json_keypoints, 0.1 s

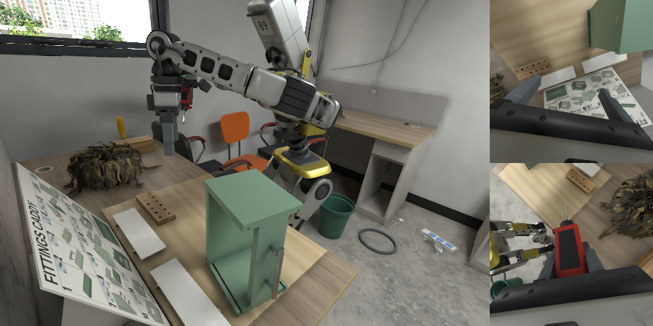R 384 -283 301, 14 52 -84, 96 -28 -1, 42. L 532 241 315, 2 9 -100, 25 96 9, 110. Base. Camera 618 808 533, -41 -81 -43, -90 42 6
{"right": {"points": [366.8, -346.2, 401.5, 353.9, -274.7, 301.1, 413.3, -292.0, 300.2]}, "left": {"points": [530.1, 230.5, 434.8, 548.4, 303.4, 320.9, 515.6, 178.1, 309.6]}, "base": [0.0, 0.0, 0.000]}

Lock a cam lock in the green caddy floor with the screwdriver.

{"right": {"points": [366.9, -345.6, 402.2, 358.6, -275.3, 301.9, 408.4, -289.8, 301.0]}, "left": {"points": [529.6, 231.7, 434.6, 548.1, 304.4, 320.6, 515.3, 179.1, 309.5]}, "base": [0.0, 0.0, -0.039]}
